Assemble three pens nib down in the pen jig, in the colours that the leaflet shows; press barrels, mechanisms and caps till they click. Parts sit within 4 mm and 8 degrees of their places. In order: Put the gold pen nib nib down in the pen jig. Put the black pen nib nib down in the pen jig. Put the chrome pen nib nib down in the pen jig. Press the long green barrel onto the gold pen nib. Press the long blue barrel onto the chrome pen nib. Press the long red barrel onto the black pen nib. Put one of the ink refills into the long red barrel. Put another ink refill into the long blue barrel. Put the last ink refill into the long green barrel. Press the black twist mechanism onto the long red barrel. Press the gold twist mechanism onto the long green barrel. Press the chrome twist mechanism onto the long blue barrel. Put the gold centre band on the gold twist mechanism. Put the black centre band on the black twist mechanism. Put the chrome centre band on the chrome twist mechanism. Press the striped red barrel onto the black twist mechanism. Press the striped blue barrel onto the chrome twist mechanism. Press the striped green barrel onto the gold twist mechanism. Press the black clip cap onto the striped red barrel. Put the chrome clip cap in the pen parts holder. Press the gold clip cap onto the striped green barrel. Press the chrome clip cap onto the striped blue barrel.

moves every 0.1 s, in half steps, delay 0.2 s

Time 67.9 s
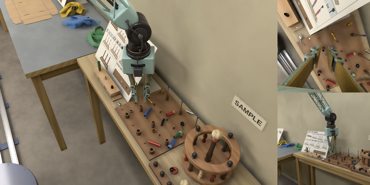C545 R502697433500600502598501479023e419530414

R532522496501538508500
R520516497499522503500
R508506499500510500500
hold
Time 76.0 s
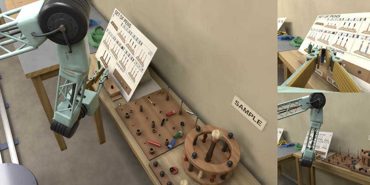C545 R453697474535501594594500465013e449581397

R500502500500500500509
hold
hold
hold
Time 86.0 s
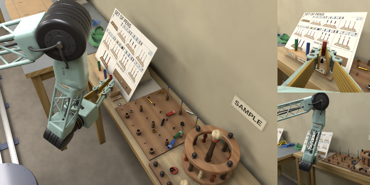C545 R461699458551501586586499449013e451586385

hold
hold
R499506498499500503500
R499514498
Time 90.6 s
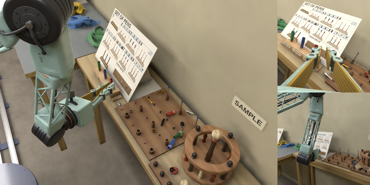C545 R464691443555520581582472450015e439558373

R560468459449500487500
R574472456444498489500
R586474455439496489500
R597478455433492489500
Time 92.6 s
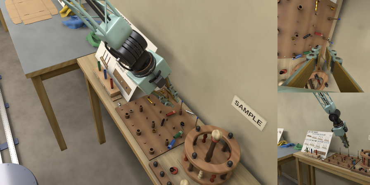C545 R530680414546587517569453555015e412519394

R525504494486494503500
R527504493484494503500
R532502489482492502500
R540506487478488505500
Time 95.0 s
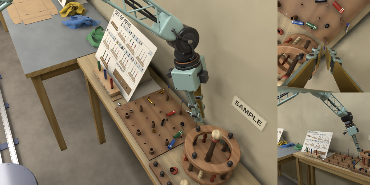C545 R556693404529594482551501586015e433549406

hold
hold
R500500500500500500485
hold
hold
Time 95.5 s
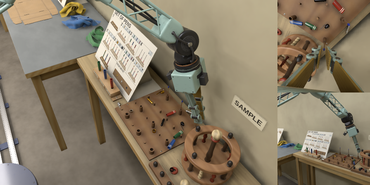C545 R556694404529594482551501586015e434549406

hold
hold
hold
hold
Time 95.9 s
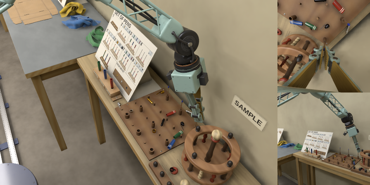C545 R556694404529594482550501586004e434549406

hold
R500496500
R500490500
R500480500
R500472500
R500468500
R500464500
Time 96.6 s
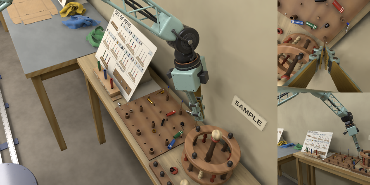C545 R556690404530594482551501586004e432547406

R501454502
R497442503
R481430513501510502500
R461428523503522503500
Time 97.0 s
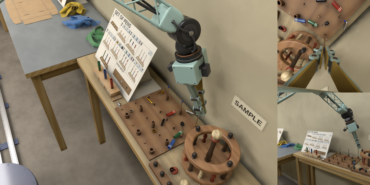C545 R556680404530594482550501586004e429542405

R432432542504534505500
R407444556504542507500
R393460565505546509500
R389468566503548509500
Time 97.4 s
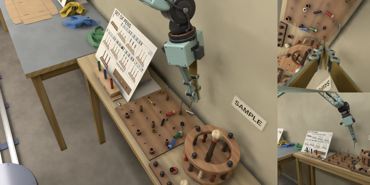C545 R543666412525595480568498573004e420530410

R387478567503548509500
R386484569501546510500
R386490569501546510500
R388494569501546508500
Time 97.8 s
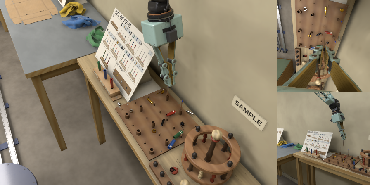C545 R520661427516596475588497547004e408520420

R385500568501546508500
R386504569498546507500
R386510569498546507500
R386516569496546508500
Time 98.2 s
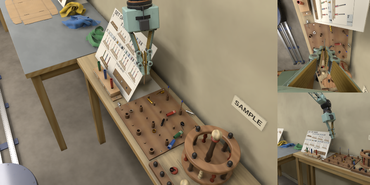C545 R496660441506596472599498516004e399514429

R387522567496548506500
R393528565495548504500
R406534554495544504500
R430538542496536506500
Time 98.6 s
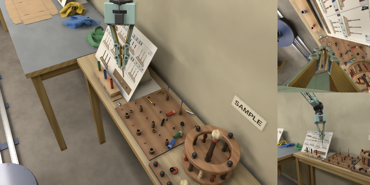C545 R473664456496595468598498482004e393513439

R461534523497522505500
R486522509
R498510501503504503500
R502506499503502501500
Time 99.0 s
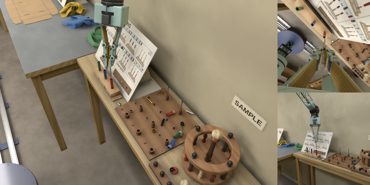C545 R463670462489594467594499466004e394516444

R500502500
hold
hold
hold
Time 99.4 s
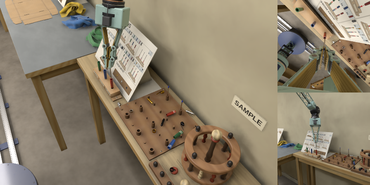C545 R463671462488594468594500465004e394516444

R500510500
R499520498
R500534500
R500540500
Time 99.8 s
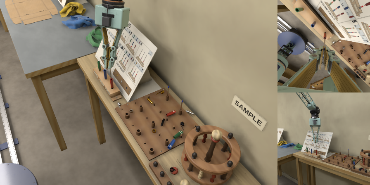C545 R463673461488594468594500465004e395517444

R501546502
R500544500
R500534500
R500524500
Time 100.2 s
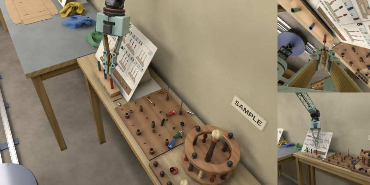C545 R463682462487594467594500465004e399522447

R500516500
R500510500
hold
hold
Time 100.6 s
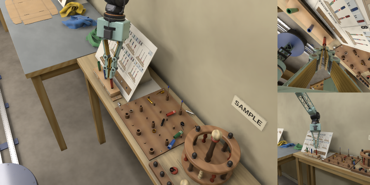C545 R463686462488594468594500465004e400524447

hold
R500506500
R500512500
R500514500
R500510500500500500510
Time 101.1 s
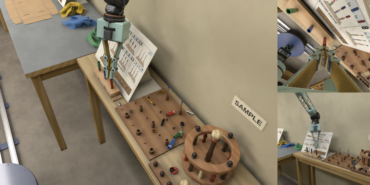C545 R463687462488594468594500465004e401524448

R500506500500500500507
R500502500
hold
hold
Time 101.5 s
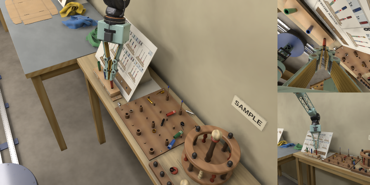C545 R463689462488594467594500465013e401525448

hold
hold
R501492502
R505480503500498500500
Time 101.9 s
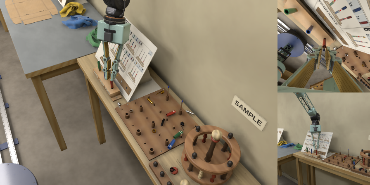C545 R463689462488594468594500465013e401525448

R521462499503486501500
R543450490504472501500
R573454467508456499500
R597468444508442499500
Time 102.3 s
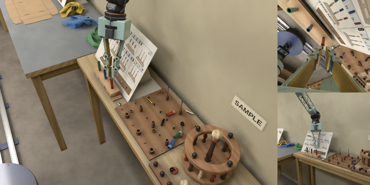C545 R468681461491594468597501475013e399522446

R611484429508436499500
R613496429506436498500
R615504428503438495500
R616510430500438494500
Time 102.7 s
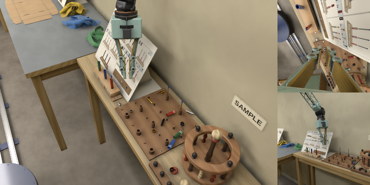C545 R490677448503596473598503519013e404521435

R617514434499440492500
R619520439497442491500
R622524449495444491500
R621522458494444489500
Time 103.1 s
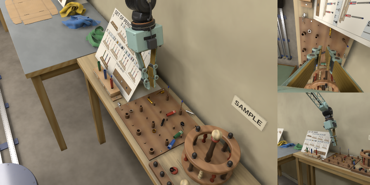C545 R514680434515596477581501559013e412526425

R610522470494452489503
R591520482494462489500
R566514495494474489500
R540510499497486491500
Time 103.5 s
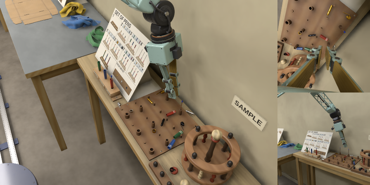C545 R537684427525595481556502583016e422536420

R520502502499494492500
hold
R500502500
hold
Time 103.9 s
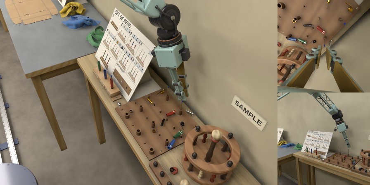C545 R542685427529594481550501586016e424538419

hold
R500500500500500500500
R502508499
R504522499
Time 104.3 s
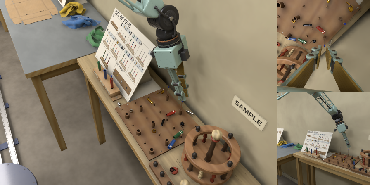C545 R542685427530594482550501586016e423538419

R505534496
R505536496
R503528497
R502518499
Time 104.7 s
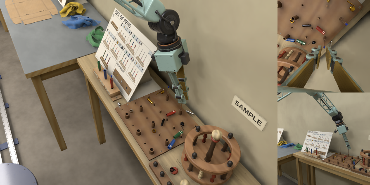C545 R543691427529594481551501586016e426541420

R500510500
hold
hold
hold
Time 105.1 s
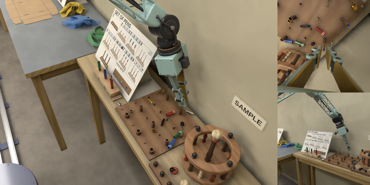C545 R543694427530594481550501586016e427543420

R500500500500500500484
hold
hold
hold
hold
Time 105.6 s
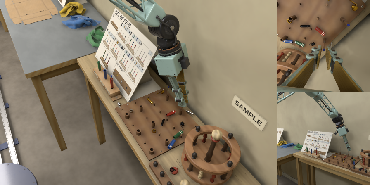C545 R543694427530594481550501586006e427543420

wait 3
R500496500
R500490500
R500480500
R500474500
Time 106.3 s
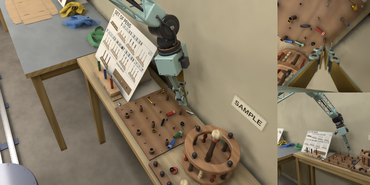C545 R543693427530594481550501586004e427542420

R500468500
R500464500
R500454500
R498446501
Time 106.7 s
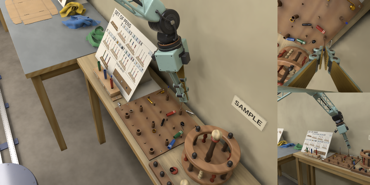C545 R543686427530594482550501586004e424539419

R484438501501506502500
R461434504501514502500
R429438513503526503500
R403446524506536504500
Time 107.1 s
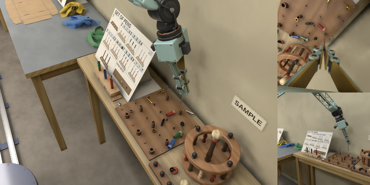C545 R539674427529594481554500584004e418531419

R388456537504542507500
R385462549503544509500
R388472556504546511500
R390480562504548511500
